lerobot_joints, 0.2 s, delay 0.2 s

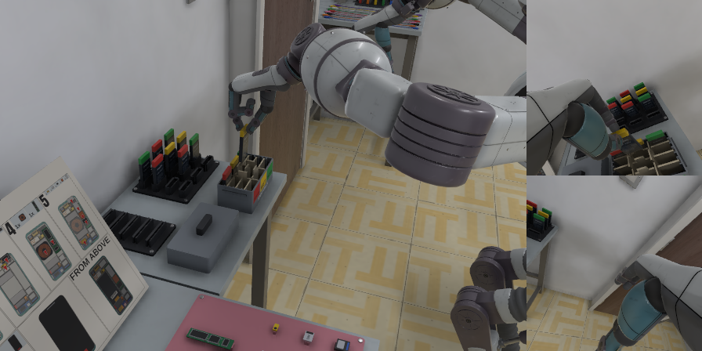R joints 140 36 -81 130 72 -98 91, 601 -5 240, 0 0 -100, 100 0 0, 119, tips 21 -14 152, 30 130 154, 6 130 155. L joints -3 108 43 124 58 -71 80, 708 412 187, 15 6 -99, -90 -40 -16, 0, tips 22 -45 152, 24 -70 155, 9 -55 80. Torso joints 286. Base. Camera 84 1313 738, 45 -72 -53, -83 -55 4
{"right_j1.pos": 139.7, "right_j2.pos": 36.2, "right_j3.pos": -81.1, "right_j4.pos": 129.5, "right_j5.pos": 72.4, "right_j6.pos": -97.8, "right_j7.pos": 90.7, "right_grip.pos": 100, "right_thumb_x.pos": 21.3, "right_thumb_y.pos": -13.5, "right_thumb_z.pos": 151.9, "right_index_x.pos": 30.0, "right_index_y.pos": 129.6, "right_index_z.pos": 153.6, "right_middle_x.pos": 5.7, "right_middle_y.pos": 130.3, "right_middle_z.pos": 154.5, "left_j1.pos": -2.5, "left_j2.pos": 108.2, "left_j3.pos": 42.7, "left_j4.pos": 123.8, "left_j5.pos": 57.9, "left_j6.pos": -70.8, "left_j7.pos": 79.6, "left_grip.pos": 0, "left_thumb_x.pos": 21.7, "left_thumb_y.pos": -45.5, "left_thumb_z.pos": 152.2, "left_index_x.pos": 24.4, "left_index_y.pos": -70.4, "left_index_z.pos": 154.5, "left_middle_x.pos": 9.0, "left_middle_y.pos": -55.4, "left_middle_z.pos": 79.5, "t1.pos": 286.2, "forward.pos": 0.0, "left.pos": 0.0, "turn_left.pos": 0.0}

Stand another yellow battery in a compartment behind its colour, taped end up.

{"right_j1.pos": 139.7, "right_j2.pos": 36.2, "right_j3.pos": -81.1, "right_j4.pos": 129.5, "right_j5.pos": 72.4, "right_j6.pos": -97.8, "right_j7.pos": 90.7, "right_grip.pos": 100, "right_thumb_x.pos": 21.2, "right_thumb_y.pos": -13.5, "right_thumb_z.pos": 151.9, "right_index_x.pos": 30.0, "right_index_y.pos": 129.5, "right_index_z.pos": 153.6, "right_middle_x.pos": 5.7, "right_middle_y.pos": 130.2, "right_middle_z.pos": 154.5, "left_j1.pos": -4.7, "left_j2.pos": 107.4, "left_j3.pos": 41.1, "left_j4.pos": 125.0, "left_j5.pos": 53.6, "left_j6.pos": -68.6, "left_j7.pos": 81.6, "left_grip.pos": 0, "left_thumb_x.pos": 22.4, "left_thumb_y.pos": -51.4, "left_thumb_z.pos": 150.4, "left_index_x.pos": 25.4, "left_index_y.pos": -64.4, "left_index_z.pos": 152.6, "left_middle_x.pos": 8.9, "left_middle_y.pos": -55.4, "left_middle_z.pos": 79.4, "t1.pos": 286.2, "forward.pos": -0.2, "left.pos": 0.0, "turn_left.pos": 0.0}
